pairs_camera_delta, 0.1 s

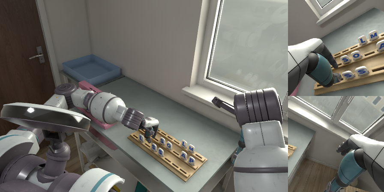R 324 169 660, -1 84 54, 81 -31 50, 119, tips 21 -14 152, 30 130 154, 6 130 155. L 40 226 1174, 4 80 60, -54 52 -66, 7, tips 21 -39 153, 24 -78 155, 9 -54 93. Camera 1738, 1 -85 -53

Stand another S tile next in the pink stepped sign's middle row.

R: position x=-1 y=+0 z=+0 rotation rx=+0.1 ry=+0.0 rz=+0.0 thumb thumb_x=+0 thumb_y=+0 thumb_z=+0 index index_x=+0 index_y=+0 index_z=+0 middle middle_x=+0 middle_y=+0 middle_z=+0 | L: position x=+12 y=+10 z=-7 rotation rx=+0.1 ry=+0.0 rz=+0.0 grip=+1 thumb thumb_x=+0 thumb_y=+0 thumb_z=+0 index index_x=+0 index_y=+1 index_z=+0 middle middle_x=+0 middle_y=+0 middle_z=+0
